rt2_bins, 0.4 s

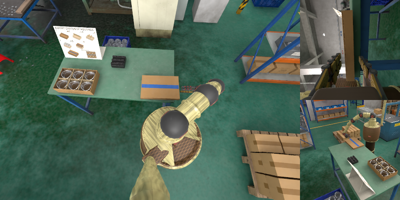R 232 -434 14, 65 76 0, 0 0 -100, 56. Base. Camera 17 145 1022, 31 -24 -92, -62 -78 0

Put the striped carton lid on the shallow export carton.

0 135 140 130 121 134 128 147 128 128 128
